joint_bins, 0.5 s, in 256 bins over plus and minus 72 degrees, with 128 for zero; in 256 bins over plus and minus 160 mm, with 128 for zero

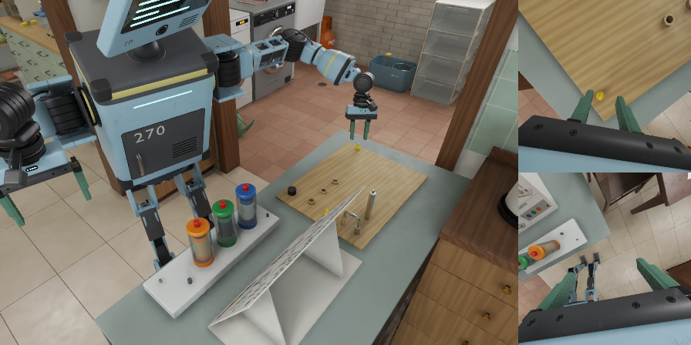R joints 132 65 -83 113 -69 111 -127, 392 -331 1184, 0 0 -100, 0 -100 0, 110. L joints 109 106 -109 82 109 -64 -67, 280 690 896, 23 -18 -96, -59 -81 0, 40. Torso joints 463. Base. Camera 1023 -263 1650, -65 42 -63, 56 83 -2

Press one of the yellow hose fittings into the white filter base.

128 128 128 128 128 128 128 255 128 127 127 125 130 129 126 94 128 128 128 128
